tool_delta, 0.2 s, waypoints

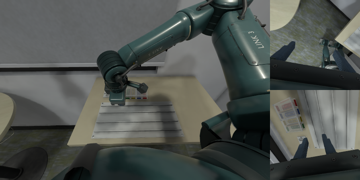R -58 323 282, -1 94 33, 0 33 -94, 40. L -502 71 102, 0 100 0, 93 0 38, 110. Base. Head -22 44. Camera 445, 0 69 72, 100 0 0

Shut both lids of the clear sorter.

done
